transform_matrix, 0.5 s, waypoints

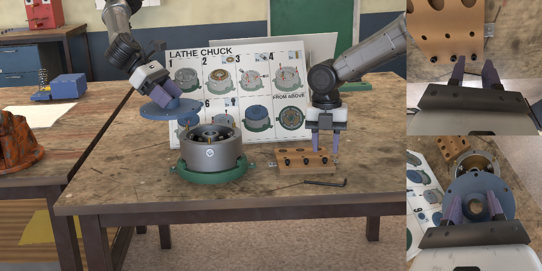R 438 -231 187, -7 74 -67, 100 9 0, 48. L 333 144 65, 0 0 -100, -22 97 -1, 36. Base. Camera 1381 438 499, -80 -49 -34, -50 86 -7
right matrix: -0.061 0.996 -0.069 0.438 0.669 0.092 0.738 -0.231 0.741 -0.001 -0.672 0.187; gripper: 0.048
left matrix: -0.975 -0.223 0.004 0.333 -0.223 0.975 -0.005 0.144 -0.003 -0.005 -1.000 0.065; gripper: 0.036
base: 0.000 0.000 0.000

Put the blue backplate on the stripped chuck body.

right matrix: -0.062 0.996 -0.068 0.429 0.665 0.092 0.741 -0.138 0.744 0.001 -0.668 0.174; gripper: 0.038
left matrix: -0.974 -0.226 0.005 0.335 -0.226 0.974 -0.005 0.143 -0.004 -0.006 -1.000 0.066
